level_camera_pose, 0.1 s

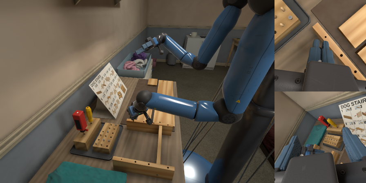R 22 244 937, -75 21 -63, -43 56 70, 86. L -23 542 611, -25 87 43, 88 1 48, 6. Base. Camera 681, 0 52 85, 100 0 0
R506561484425521437457556570086 L494636403475587543588501548006 B500500500

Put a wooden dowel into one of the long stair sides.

R505561484 L505633406482586547593500536000
